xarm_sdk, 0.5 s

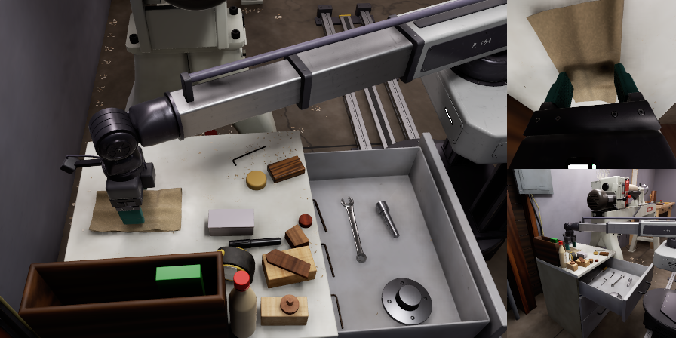R 805 271 649, 1 0 -100, 0 -100 0, 68. Base. Camera 620 807 1383, -5 -63 -77, -100 7 0
arm.set_servo_cartesian([805.4, 271.1, 648.6, -179.7, -0.3, -0.1])
arm.set_gripper_position(614)
base.move(0.0, 0.0, 0.0)

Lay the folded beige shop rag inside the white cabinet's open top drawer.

arm.set_servo_cartesian([805.5, 271.2, 670.8, -179.7, -0.3, -0.1])
base.move(0.0, -0.1, 0.0)
